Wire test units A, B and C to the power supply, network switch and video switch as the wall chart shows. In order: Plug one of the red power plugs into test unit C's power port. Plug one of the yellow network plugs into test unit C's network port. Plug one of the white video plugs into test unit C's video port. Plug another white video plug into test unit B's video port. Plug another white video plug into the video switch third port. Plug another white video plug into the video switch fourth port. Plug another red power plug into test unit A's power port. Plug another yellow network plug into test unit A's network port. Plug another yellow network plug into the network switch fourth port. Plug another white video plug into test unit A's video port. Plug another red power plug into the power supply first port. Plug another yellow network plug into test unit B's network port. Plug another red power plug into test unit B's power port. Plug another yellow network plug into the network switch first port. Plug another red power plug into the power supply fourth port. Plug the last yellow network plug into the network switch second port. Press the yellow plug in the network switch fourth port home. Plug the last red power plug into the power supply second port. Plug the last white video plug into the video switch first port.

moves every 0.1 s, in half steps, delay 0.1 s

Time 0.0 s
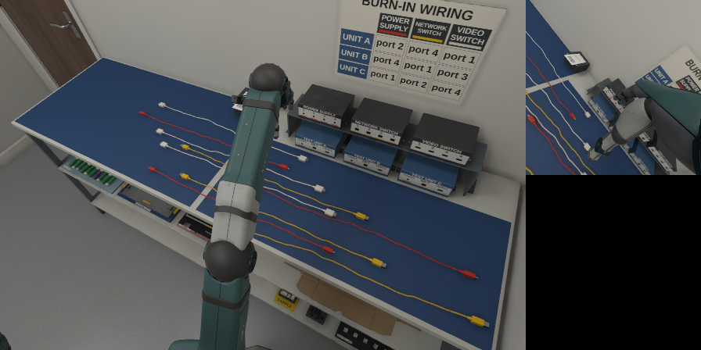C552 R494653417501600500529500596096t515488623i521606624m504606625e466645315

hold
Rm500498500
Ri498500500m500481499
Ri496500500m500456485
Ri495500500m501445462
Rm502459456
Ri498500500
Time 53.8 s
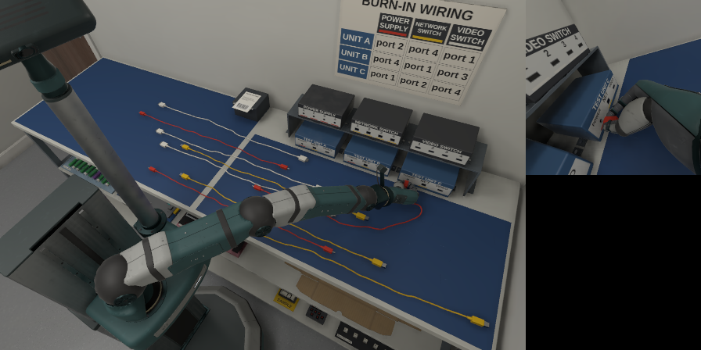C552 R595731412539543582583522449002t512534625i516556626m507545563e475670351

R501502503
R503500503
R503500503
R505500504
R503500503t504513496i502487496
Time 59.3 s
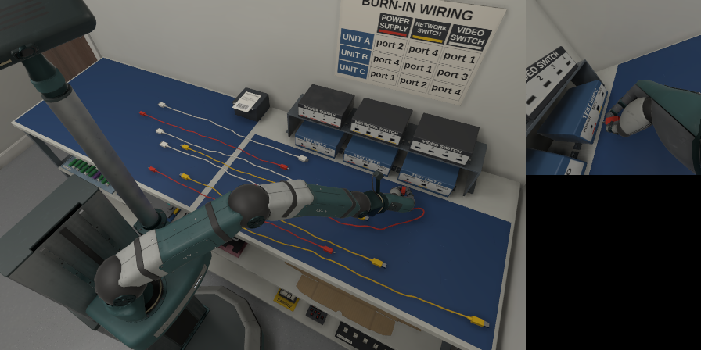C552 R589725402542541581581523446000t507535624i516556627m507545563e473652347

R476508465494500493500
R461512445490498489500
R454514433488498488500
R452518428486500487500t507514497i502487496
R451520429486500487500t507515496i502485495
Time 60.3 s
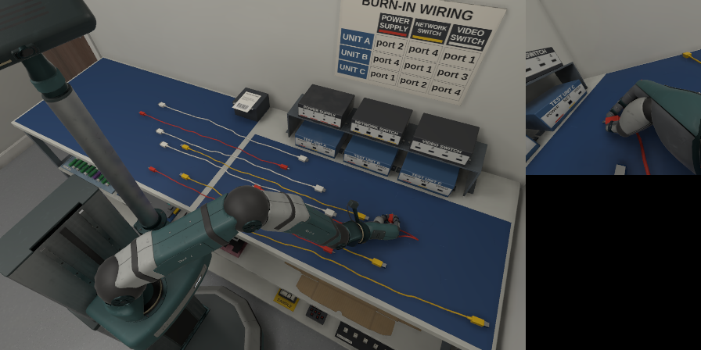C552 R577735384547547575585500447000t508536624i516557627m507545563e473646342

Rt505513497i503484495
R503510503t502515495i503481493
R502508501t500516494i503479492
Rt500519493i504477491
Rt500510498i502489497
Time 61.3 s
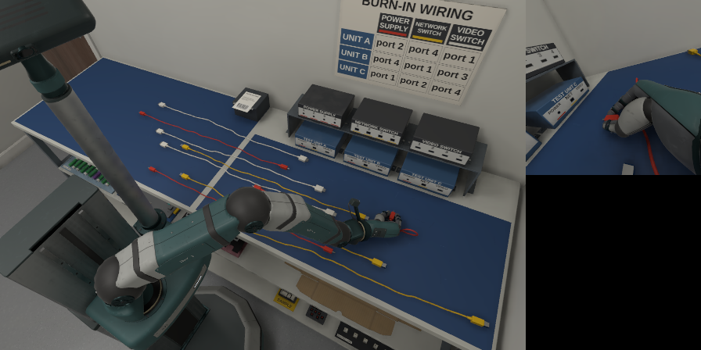C552 R578736386546547575585500448005t514534624i515563627m507545563e473648342

Rt500483500i499508498m500500505
Rt500486499i500502499m499500504
Rt500491499m499500508
Rt501505500i501498500
Rt501515499i501492498m500500503
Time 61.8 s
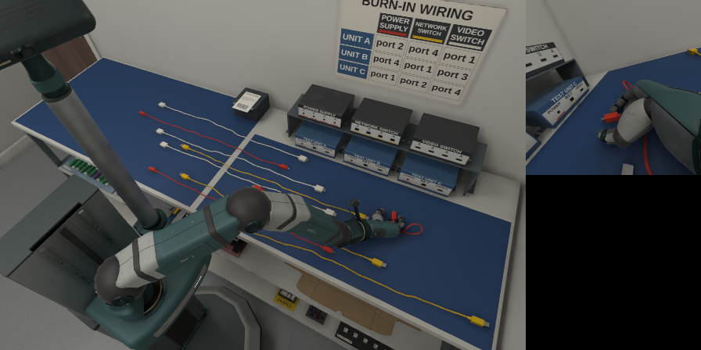C552 R578736386546547575585500448024t515517624i515570625m506543572e474648342

Rt501516499m500500497
Rt500509499i500496499
Rt500505499i500497500m500500497
Rt499494502i499506502m500501504
Ri499505502m500500503
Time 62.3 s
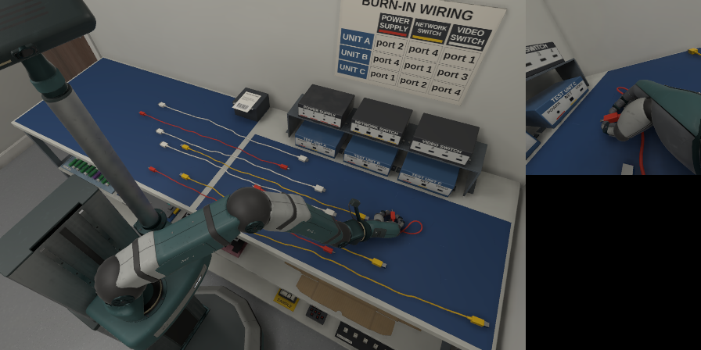C552 R578736386546547575585500448007t516532623i516564624m506543570e474648342

R497490497m500500504
R494474489t500496500m500501504
R486466474497502501500t500498500m500501503
R473474457497504503500t500499500m500501501
R468486450497504503500m500500499
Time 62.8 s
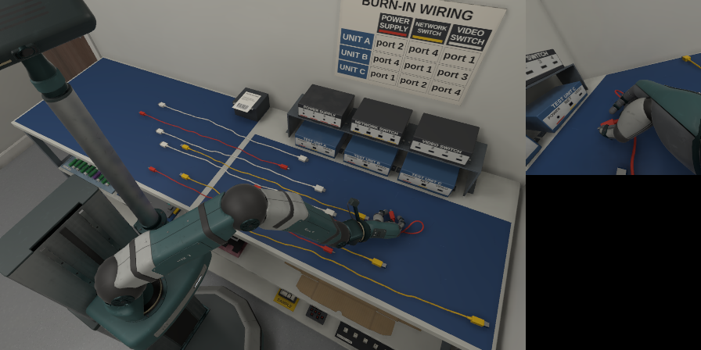C552 R574731380547548574584500446017t515525624i515569626m506544575e471640340

R470492451494504504500
R478496466t500501500
R491498487
R499500497
R500500500500500500500
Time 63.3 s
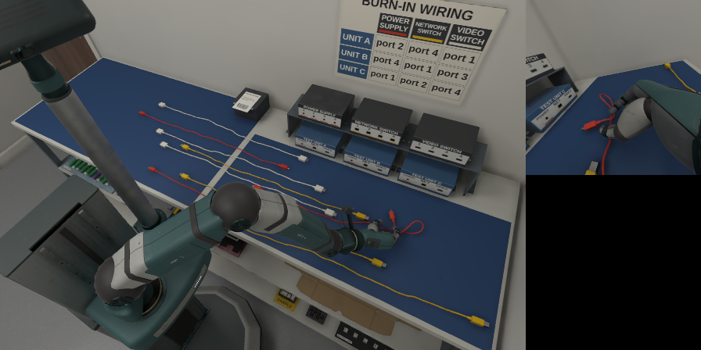C552 R570730373548551571583500444016t515525625i515568626m506544574e469635337

hold
R504494500487494505500t500498500i500502500
R514488502463484514500
R520480505442470522500
R526474505428458527500
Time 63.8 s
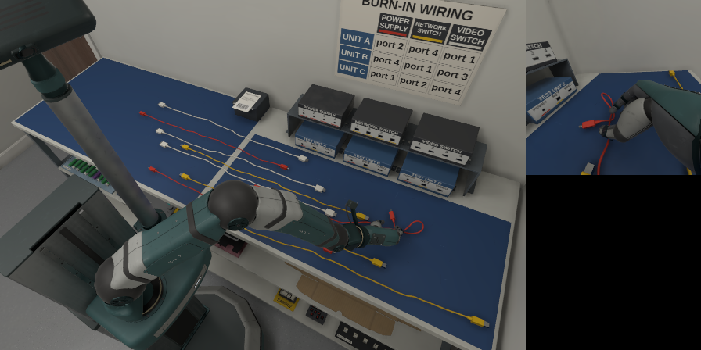C552 R571729373538567564588496452018t515524625i515570626m506544574e468633336

R526476505432454528500
R520480505447458524500
R512488503466470517500
R504494500485486509500
hold
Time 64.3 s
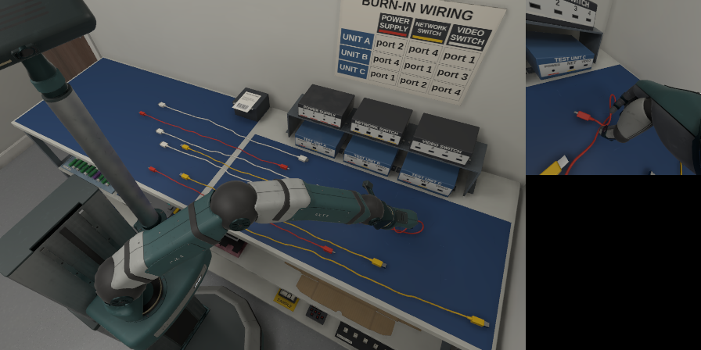C552 R576725373504595531599500487019t515523625i515570626m506544574e469634337

hold
R500500500500500500500
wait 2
R505514528494490499500t500502500i500498500
R512528556489480500500
R512536560488478501500
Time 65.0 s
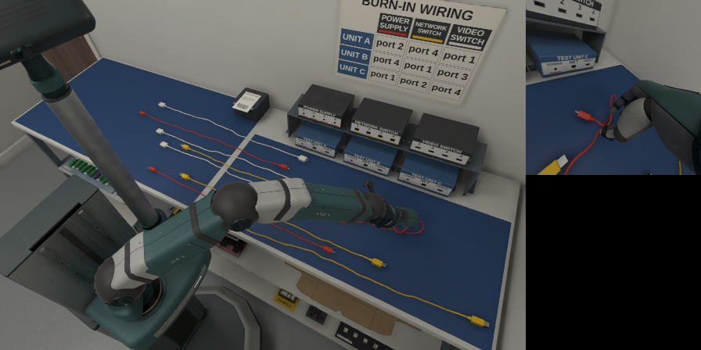C552 R576727377502596528600500493017t515524625i515569626m506544574e471640340

R509536548491482500500
R505532528
R502528510
R500516500500500500500
R498504499
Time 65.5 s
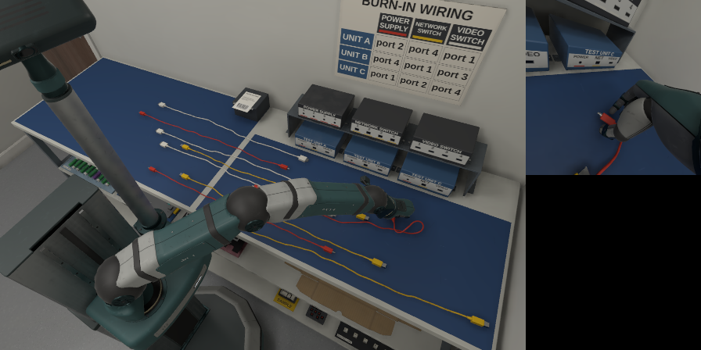C552 R578735385499597523600500503016t515525625i515568626m506544574e473648343

hold
hold
R500504500500500500500t499505500i500493500
hold
Rt499506500i500492500
Rt500505500i501491499
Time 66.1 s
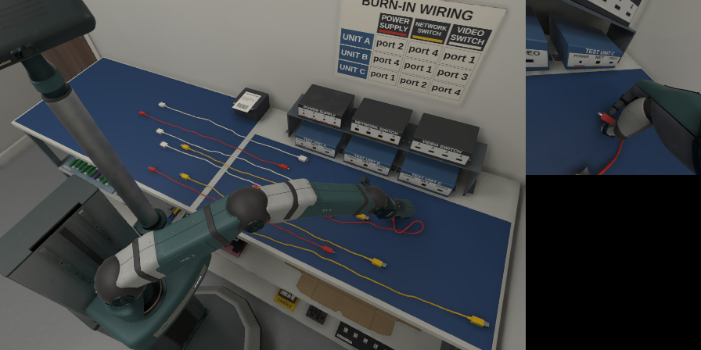C552 R578735385500597523600500503010t515530625i515565627m506544574e474648343

R496506498t500505500i501490499
Rt500505500i501490499
Rt500501499i500495499
Rt500503499i501495498m500500499
Rm500500497
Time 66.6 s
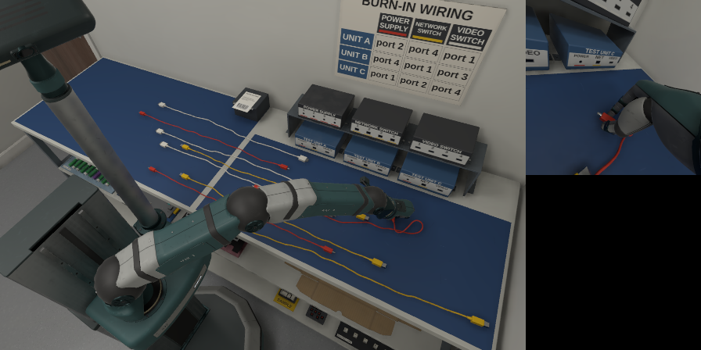C552 R578735385499597523600500503004t515533625i516559626m506544574e473648343

Rt500506499i501494498
R498504499509512500500m500500497
R498504495528532497500
R495506491547548493500
R495508491564556485500
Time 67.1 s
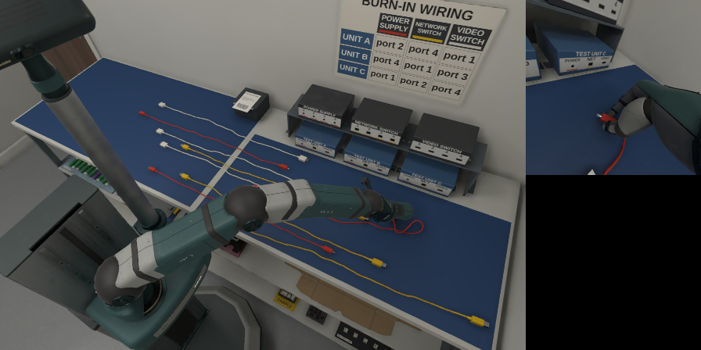C552 R578735385505593536599499487003t513534625i516558626m506544571e473646343

R499512493574556477500
R506516496578548468500t502504499m500500498
R511516496567532469500
R510512498545518479500
R507508499525508487500
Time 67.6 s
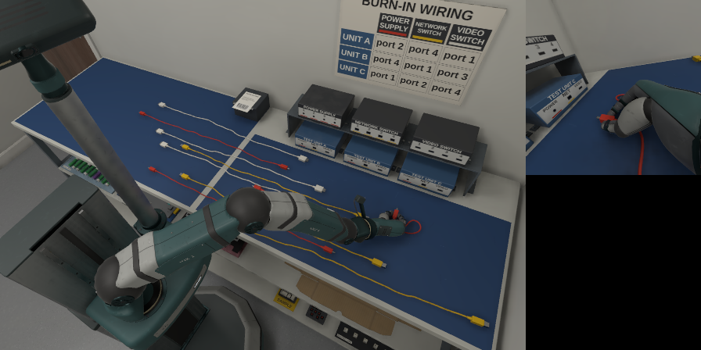C552 R581736385545551573586500448002t516533625i516558626m506544569e473647342

hold
hold
Rt499507498i501493498
Rt500512496i502488496
Rt500518494i503482493m500500498
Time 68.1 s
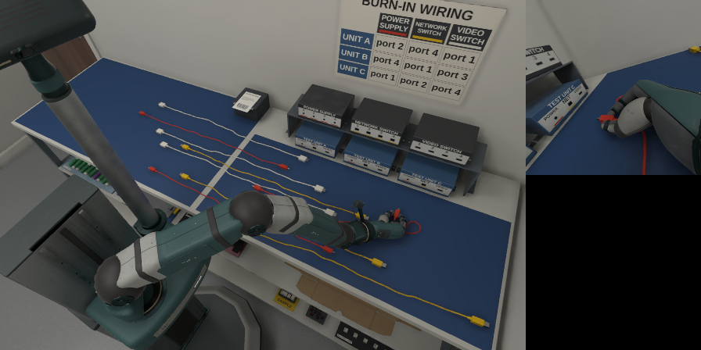C552 R581736385548544576584500446002t516534625i516557626m506544569e475651342

R500496500t500519494i503482493m500500497
R502470501m500500497
R499440506502500505500t500513496i502487496m500500497
R490414526507502527500t501508497i502491497m500500497
R484402545509504548500t501509497i502490496m500501498
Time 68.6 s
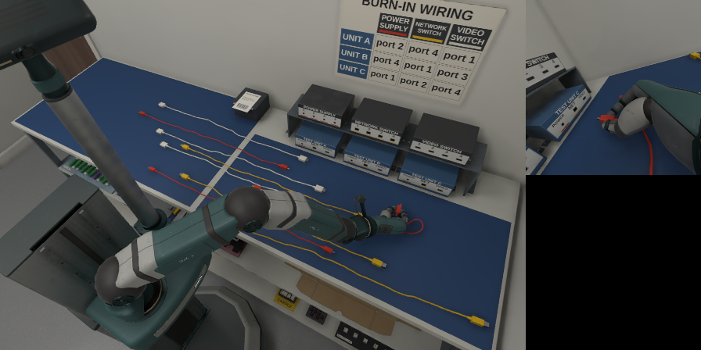C552 R581728387546545576584505446001t515534625i516557626m506544565e473646342

R483414547506506549500t501511497i502488496
R485436537505506537500t501514496i502487495m500501499
R491466520503504521500t501515495i502485494
R497488507t502517495i503483494
R501498503499500502500t501515495i502485494
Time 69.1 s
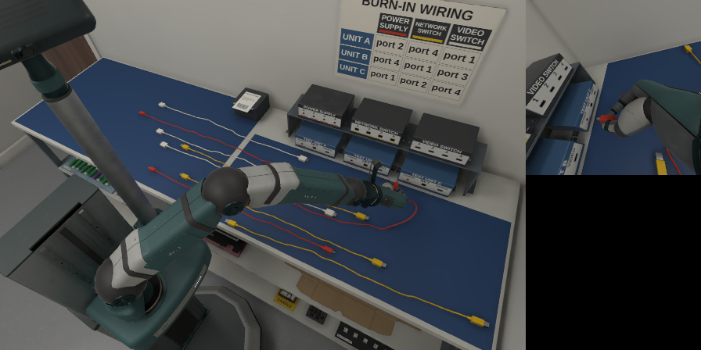C552 R577711396534553577575534443002t515534624i516556626m507545563e465631343

Rt501510497i502490497
Rt500508498i501491497
R498500499t501509498
hold
hold
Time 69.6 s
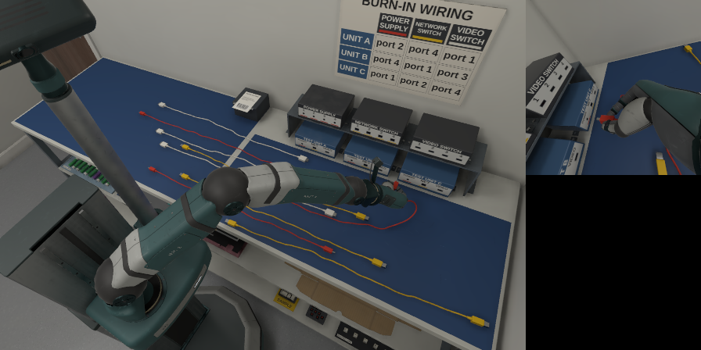C552 R577711396534554577575534443003t515534625i516557626m507545563e465631344

B501500500
B508500502
B518500506
B523500507
B516500504
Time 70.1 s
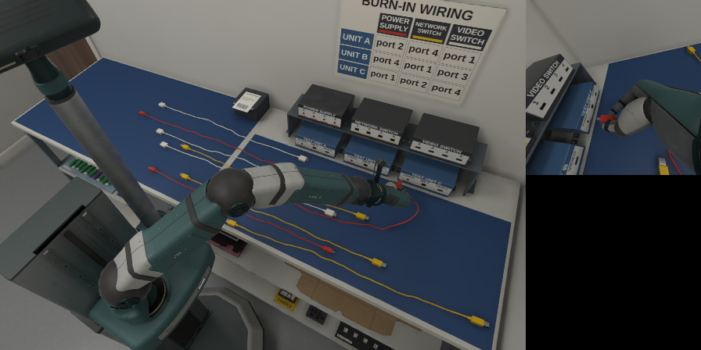C552 R582711395533554578576535444003t515534625i516557626m507545563e470631341

hold
hold
hold
hold
hold
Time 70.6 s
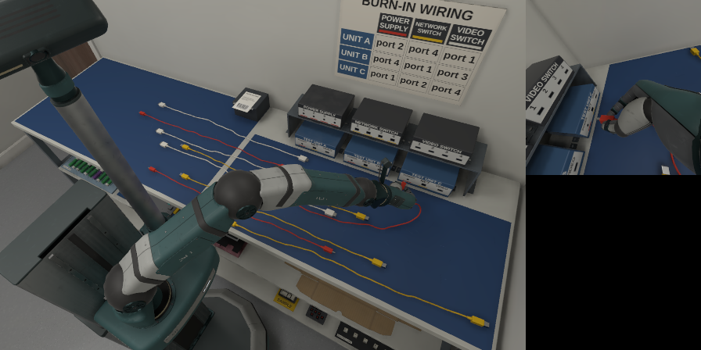C552 R583711395532554578576534445003t515534625i516557626m507545563e471631341

hold
hold
hold
R513530515495494496500
R529564533493490490500
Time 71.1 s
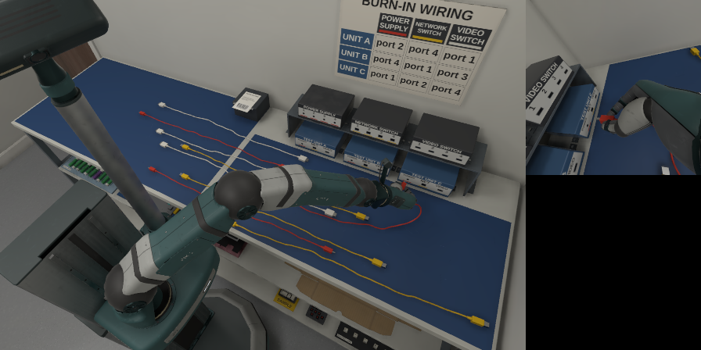C552 R584713396532555578577533445003t515534625i516557626m507545563e472634342

R540584547492486490500t501510497i502490497
R541584549492486490500t501512496i502488496
R534560546495490491500t501514495i502487495
R526532540498494495500t501515495i502485494
R514512522t501516494i503483493
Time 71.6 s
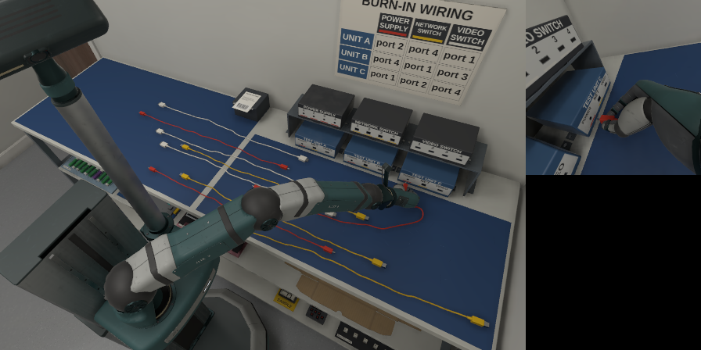C552 R593731408528557577584524452002t515534625i516557626m507545563e479655347

Rt501515495i502485494
R501498498t501510497i502490497
Rt501509497i502492497
R502500501
R504500502i501491497
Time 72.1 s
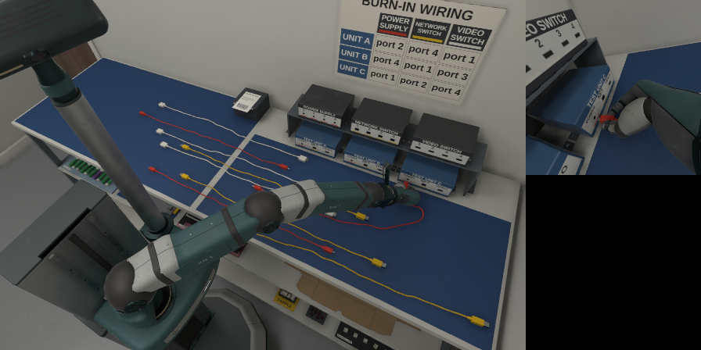C552 R594732410528557577585523452002t515534624i517557626m507545563e480661348

R507500503t501509498
R507500503499500502500
R503500503
R503498503
R503500503
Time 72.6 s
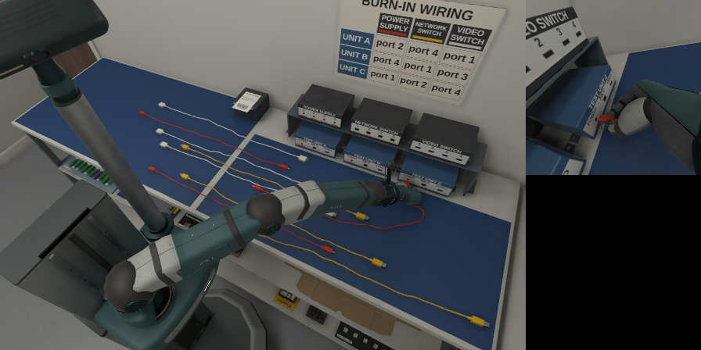C552 R595732411527557577585524452002t515534625i516557626m507545563e480663349

R502500505
R502500505
Rt502510497i502490497
Rt502512496i502488496
Rt502513496i502486495
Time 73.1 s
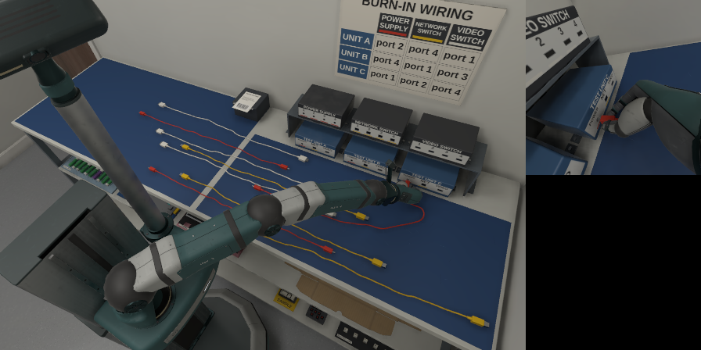C552 R596732411527557577585524453002t514534624i516557626m507545563e481665349

Rt503514495i503484494
Rt504519494i504480492
R502500505t504527488i505472486
R503498508t504527488i503471485
R500498511501498498500t505526488i501470484
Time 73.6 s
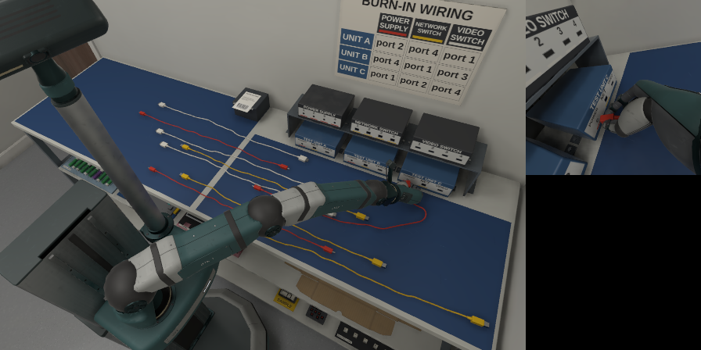C552 R596732412527557577585524452000t512537624i518557626m507545563e481666349

R498498510t508526489i504471486
R497498512
R495500515
R493500515500498500500
R495500515
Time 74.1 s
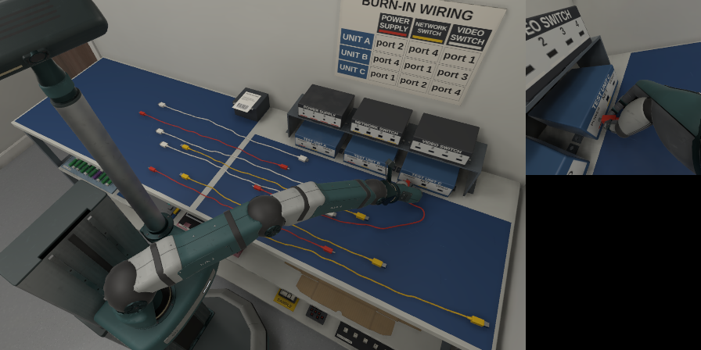C552 R596732412527557578585524453000t513537624i516558626m507545563e481666349

R496498518
R499498517
hold
R500500515
hold
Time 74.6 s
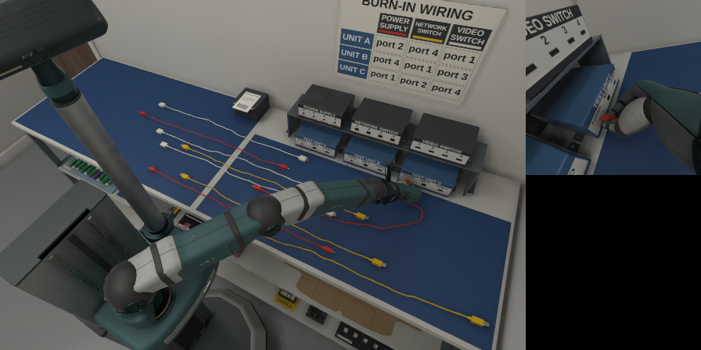C552 R595732413526557578585524453000t514536624i516558626m507545563e480666350

R500498513
Rt506527488i506469485
R498498514t507528487i507468484
R497500516
hold
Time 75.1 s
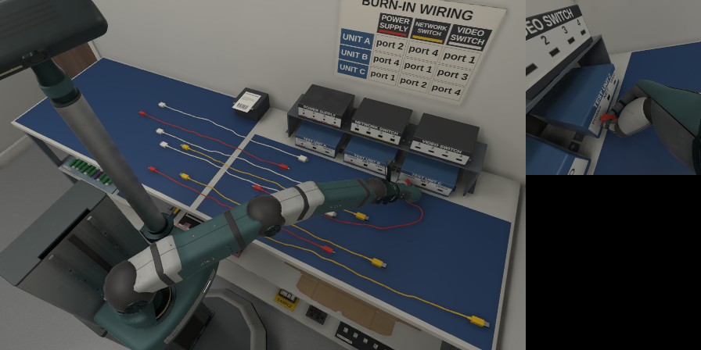C552 R595732413526557578585524453000t515537624i516558626m507545563e480666350

R501498518
R502498521
R501498522t504529487i507468483
R499500522
R498500519501498498500
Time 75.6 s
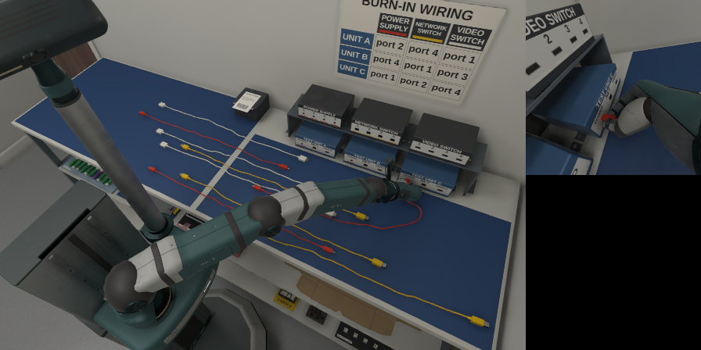C552 R596732414526557578585524453000t515537624i516558626m507545563e480668350

R497500521
hold
R497500516
R499500513
R500500511
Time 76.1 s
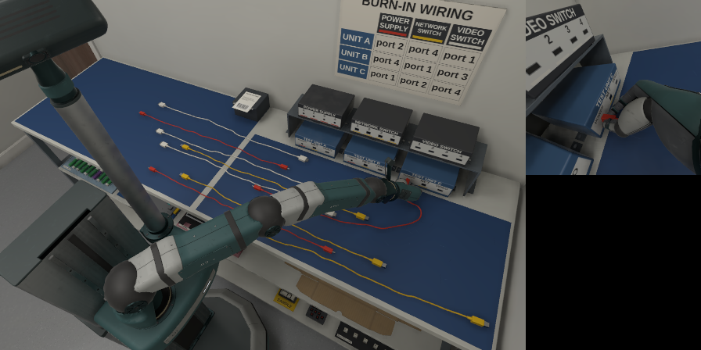C552 R596732414526557578585524453000t515537624i516558626m507545563e480668350

hold
hold
R497500507500500500500t502515495i503483494
R495500502t500501500i500499500
R495500502t500498500i500502500
R497498503500500500500t500496500i500504500
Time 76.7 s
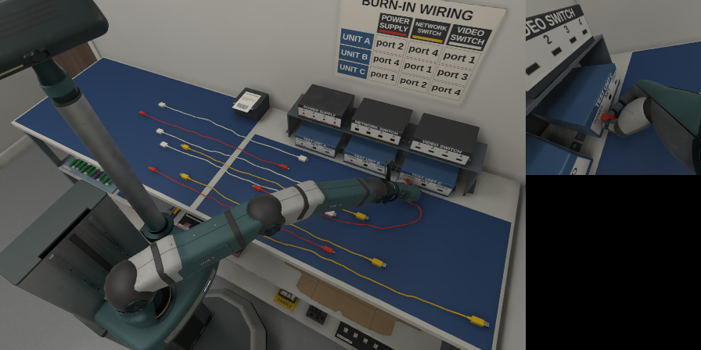C552 R595732414526557578585524453002t516535624i515560627m507545563e480666350

R497498503t499494500i499505499m500500502
R499492497m500498506
R493476486500502500500i500503499m500499504
R487460476t500499500i500500499m500499506
R477448463500504500500i500499500m500501504
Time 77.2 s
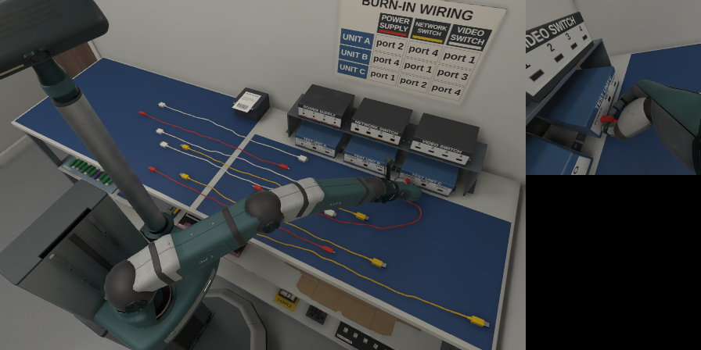C552 R594728412527557578585524453010t515530624i515565625m507544567e480662349

R472446454500504500500m500501504
R474454462m500500502
R480466471499502502500m499500502
R490482484
Rm500500502
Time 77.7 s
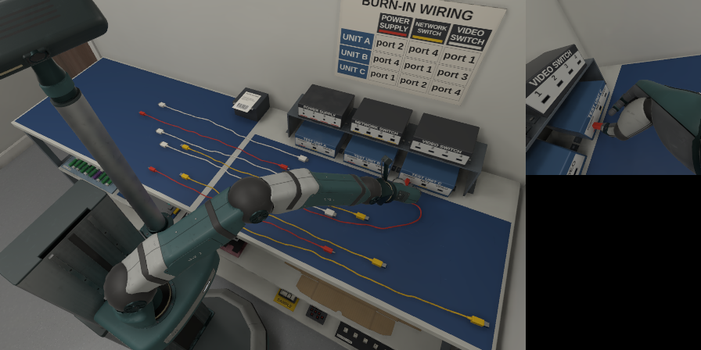C552 R588716402529557577583525450010t515529624i515564626m506544572e475641344

R500500500500500500500
hold
R495498498496498498500t500495500i500505500
R469494486483486494500
R435490473464472488500
R404486461448458483500
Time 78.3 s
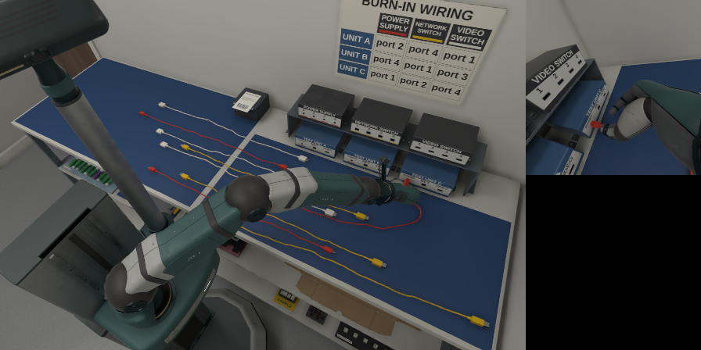C552 R585716401527561575586520452015t515526624i515568626m507544574e474637344

R385486454438448481500
R377488453433442478500
R374488454432440480500
R373488455432438480500
R370490456434436481500
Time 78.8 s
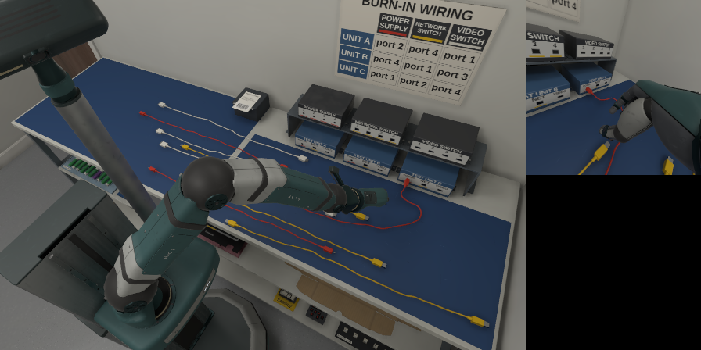C552 R555714387514590540599486497017t515525624i515569626m507544574e458614337

R368492457435434479500
R366492457435432479500
R369494456437432480500
R373496455441434480500
R394498463451444482500
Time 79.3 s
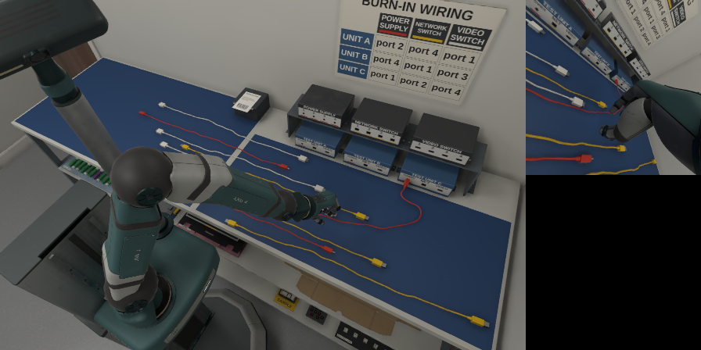C552 R520711372526596492575485564017t515525624i515569626m507544574e435598329

R421498471464458488500
R456500485480476495500
hold
hold
R502500501499500502500
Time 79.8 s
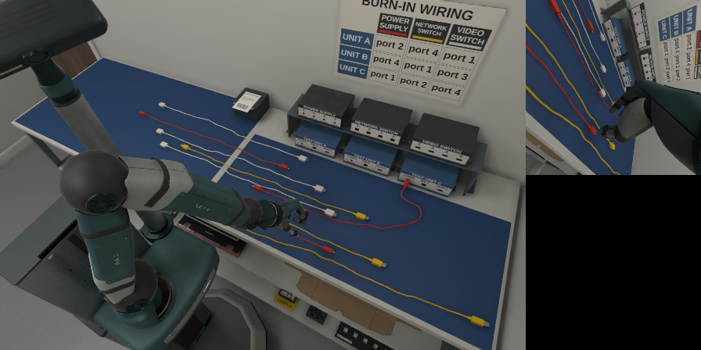C552 R503711365541588477550499587017t515525624i515569626m507544574e422593324

hold
hold
B504500500
B512500500
B520500500
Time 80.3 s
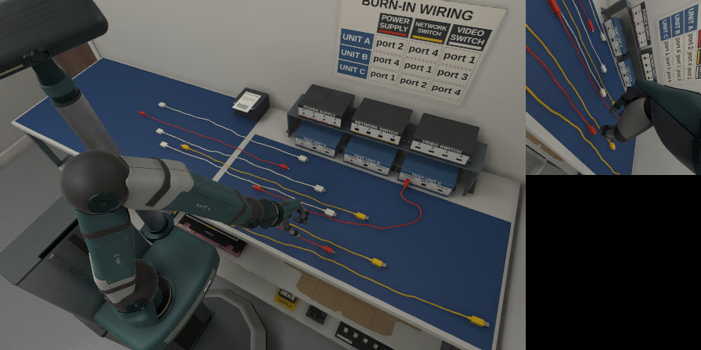C552 R504711364541588477550500587017t515525624i515569626m507544574e425593323

B528500501
R500500500 B535500501
B542500501
B549500501
B555500501
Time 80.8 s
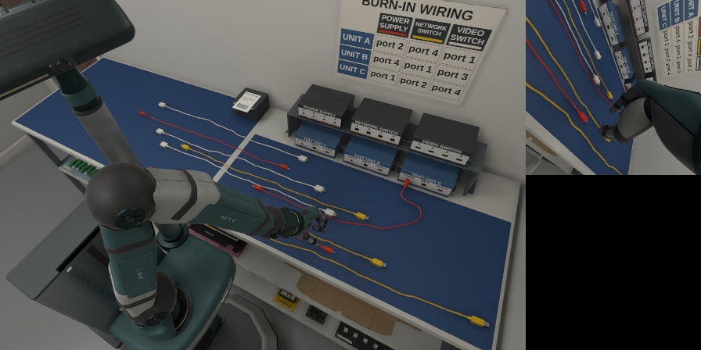C552 R518711356540588477550500587017t515525624i515569626m507544574e437593315

B559500500
B563500500
B567500500
B569500500
B570500500
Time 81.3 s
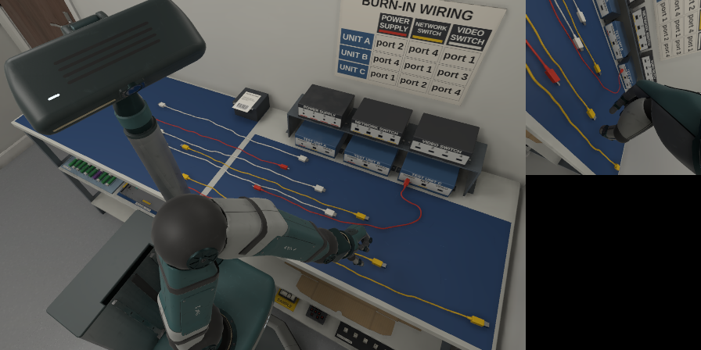C552 R546711340540589477550500587017t515525624i515569626m507544574e466593299

B570500500
B569500500
B567500500
B564500500
B560500500
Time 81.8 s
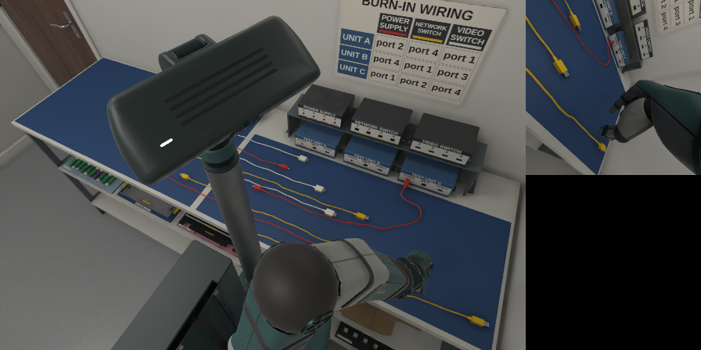C552 R580711320540589477550500587017t515525624i515569626m507544574e499593280

B556500500
B551500501
B544500501
B537500500
B530500500
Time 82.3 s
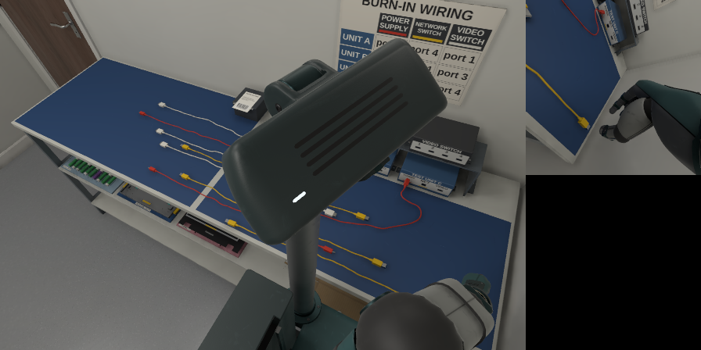C552 R605711306540589477550500587017t515525624i515569626m507544574e525593265

B522500500
B514500500
hold
hold
hold
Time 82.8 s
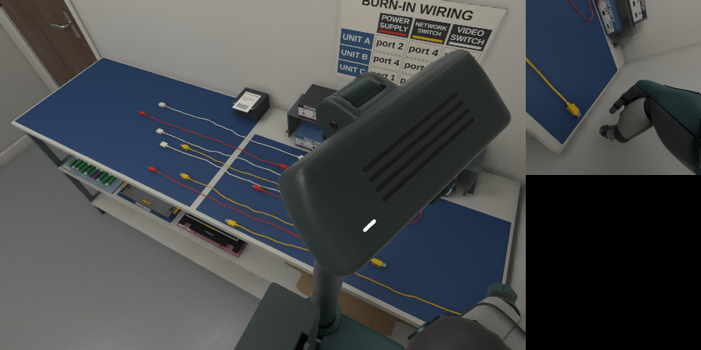C552 R614711301540589477549500587017t515525624i515569626m507544574e534593260

hold
hold
R496516505500498500500
R493532510499496497500
R493538510499494497500
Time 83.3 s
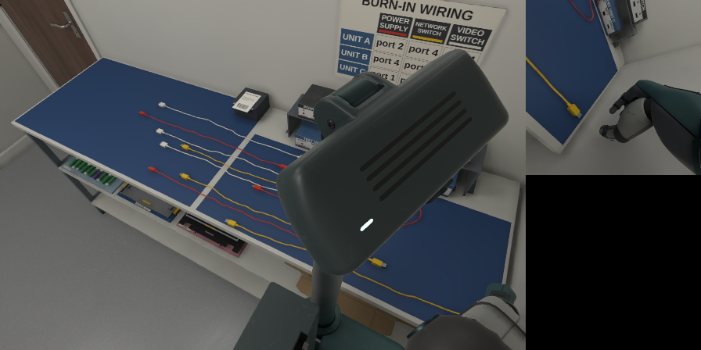C552 R614712301540589477549500587017t515525624i515569626m507544574e535593260

R494534508499494497500
R496520505
hold
hold
hold
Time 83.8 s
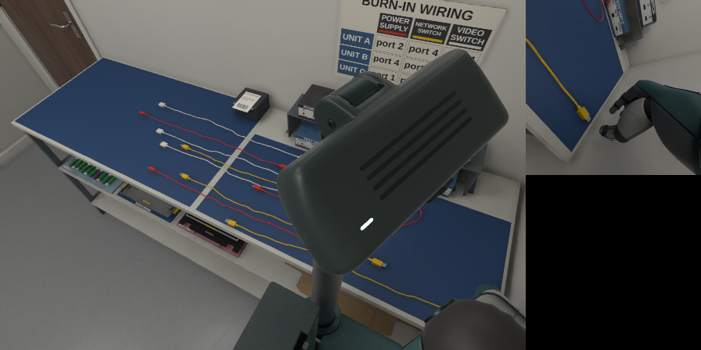C552 R613719303543588478546500589017t515525624i515569626m507544574e541596264

R498524510
R496550518501498503500
R499564513499498502500
R498564504
R497550501
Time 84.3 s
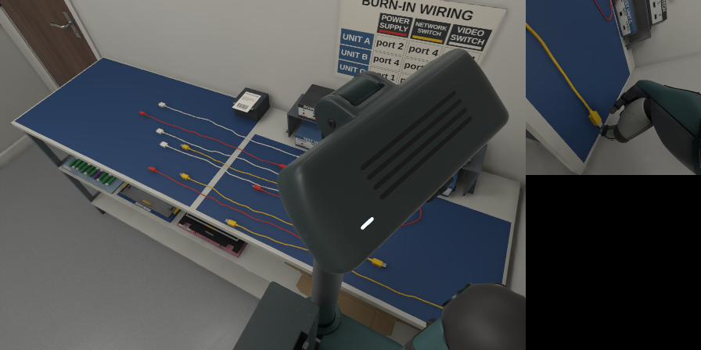C552 R612730305542588478545500589017t515525624i515569626m507544574e548600269

R499534502
R499516502
hold
R498504499500500500500
hold
Rt501500500
